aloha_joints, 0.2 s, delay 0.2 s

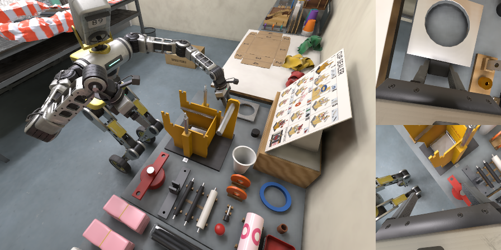R joints 93 54 -58 92 103 -104 -23, 466 -244 282, 14 34 -93, 92 -40 0, 110. L joints 81 30 -89 55 72 -61 32, 668 249 22, 42 2 -91, 4 -100 0, 44. Torso joints 259. Base. Camera 877 -560 749, -35 57 -74, 87 48 -5
[1.413, 0.517, -1.561, 0.967, 1.264, -1.061, 0.565, 0.40, 1.623, 0.934, -1.015, 1.600, 1.806, -1.821, -0.397, 1.00, 0.259, 0.000, 0.000, 0.000]

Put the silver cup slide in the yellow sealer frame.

[1.482, 0.668, -1.593, 1.296, 1.231, -1.144, 0.745, 0.30, 1.623, 0.934, -1.014, 1.600, 1.807, -1.822, -0.396, 1.00, 0.259, 0.000, 0.000, 0.000]
